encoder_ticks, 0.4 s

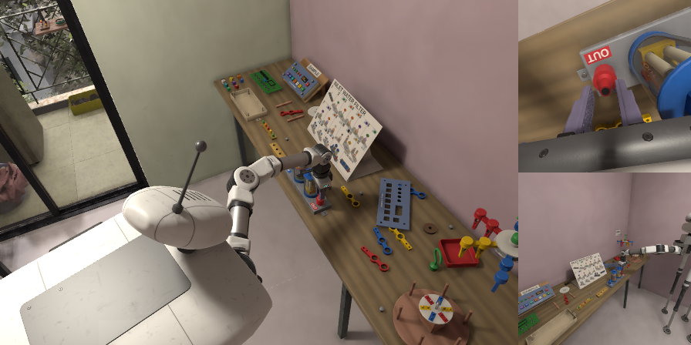R joints -56 102 115 66 69 72 -163, 818 285 92, 1 1 -100, 36 93 2, 28. Torso joints 668. Base. Camera 48 -523 1334, 37 61 -70, 80 -59 -10
1413,3209,3357,2800,2830,2870,192,28,668,0,0,2048

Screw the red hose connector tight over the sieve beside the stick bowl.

1414,3209,3358,2797,2829,2873,193,8,668,0,0,2048
